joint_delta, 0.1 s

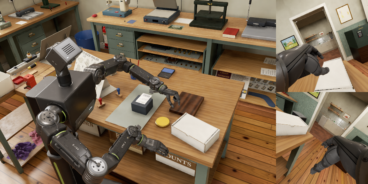R joints 66 22 -96 107 10 -73 101, 518 39 117, 25 21 -94, 97 2 26, 79, tips 13 -6 105, 18 85 106, 3 85 105, -10 85 103, -24 85 88. L joints 1 77 -20 105 -28 4 120, 537 347 199, 49 -44 -75, -82 5 -57, 19, tips 13 -17 104, 13 -62 105, 5 -36 63, -8 -34 55, -18 -33 50. Torso joints 829. Base. Camera 789 -812 1155, -32 75 -58, 94 34 -7

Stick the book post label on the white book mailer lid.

R500500500500500500500501t500500500i500499500m500500500r500500500l500500500 L515506530432394636432501t500501500i500499500m500500500r500500501l500500501 B500500500
